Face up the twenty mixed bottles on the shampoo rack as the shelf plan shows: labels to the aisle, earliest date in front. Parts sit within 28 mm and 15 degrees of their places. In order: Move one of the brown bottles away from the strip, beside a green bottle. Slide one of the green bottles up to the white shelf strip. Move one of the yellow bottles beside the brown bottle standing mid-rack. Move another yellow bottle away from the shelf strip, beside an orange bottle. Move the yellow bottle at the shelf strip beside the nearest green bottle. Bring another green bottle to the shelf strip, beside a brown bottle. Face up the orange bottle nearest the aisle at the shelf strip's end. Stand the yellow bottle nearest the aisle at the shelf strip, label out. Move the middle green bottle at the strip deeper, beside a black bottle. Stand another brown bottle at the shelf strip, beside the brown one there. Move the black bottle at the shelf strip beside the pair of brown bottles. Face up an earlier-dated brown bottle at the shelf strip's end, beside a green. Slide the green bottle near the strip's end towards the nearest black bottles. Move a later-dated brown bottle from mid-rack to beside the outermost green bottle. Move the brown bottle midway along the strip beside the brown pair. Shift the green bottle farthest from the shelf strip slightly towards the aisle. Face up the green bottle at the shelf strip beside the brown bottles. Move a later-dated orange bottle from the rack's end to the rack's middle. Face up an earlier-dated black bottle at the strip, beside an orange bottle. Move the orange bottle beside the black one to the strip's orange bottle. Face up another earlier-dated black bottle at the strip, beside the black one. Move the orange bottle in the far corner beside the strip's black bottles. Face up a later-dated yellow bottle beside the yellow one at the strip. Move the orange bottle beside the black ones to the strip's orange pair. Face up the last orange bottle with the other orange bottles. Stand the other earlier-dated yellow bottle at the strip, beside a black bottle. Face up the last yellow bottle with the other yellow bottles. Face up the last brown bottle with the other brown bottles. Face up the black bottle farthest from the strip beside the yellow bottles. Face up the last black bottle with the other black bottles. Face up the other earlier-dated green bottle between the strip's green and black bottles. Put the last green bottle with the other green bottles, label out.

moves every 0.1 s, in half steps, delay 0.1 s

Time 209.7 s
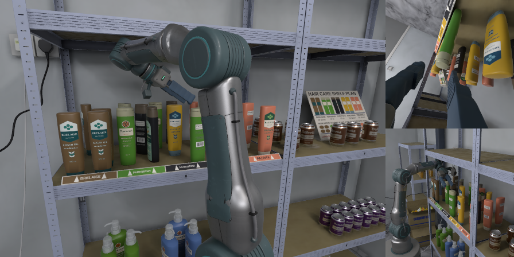C512 R496516447573557537454500589053e511488353

R516516504496500507500
R530536511491500513500
R539544516491498518500
R535544515491498518500
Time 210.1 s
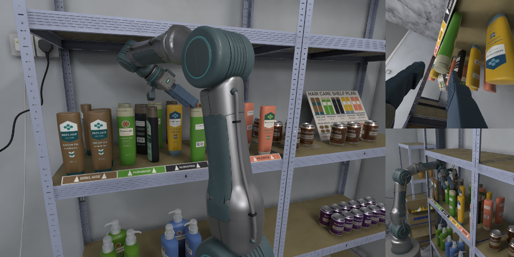C512 R501523449568564535454501589053e514488352

R531536510493500517500
R525530509495500513500
R520522501495500509500
R516514495496500507500
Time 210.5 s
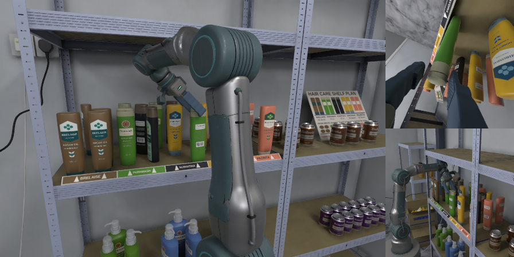C512 R507530451562572531454501589053e516488351

R510506494
hold
hold
R501498498500500500460
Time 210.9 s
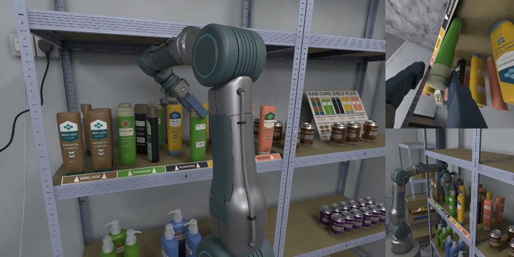C512 R508531451561573531454500589053e517488350

R501498498500500500460
R501498498500500500460
R501498498500500500460
R501494498
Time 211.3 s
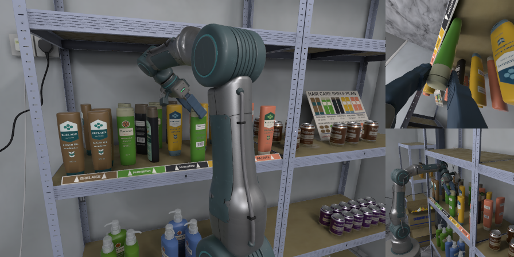C512 R508531451561573531454501589039e517488350

R503482499
R504470497
R502476496
R500486496
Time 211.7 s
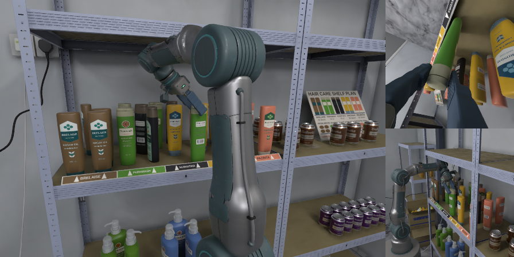C512 R508527451560573531454500589039e517488350

hold
hold
hold
R491498504496492498500
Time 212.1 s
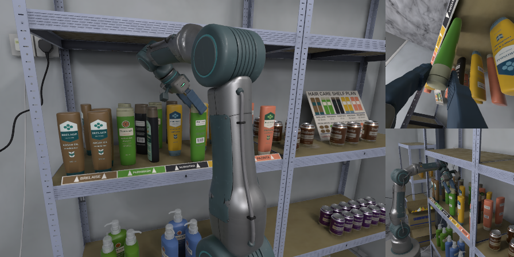C512 R508527451561573531454500589039e517488350

R481500510495482497500
R472498512495474497500
R469496503497468498500
R467496497498462499500
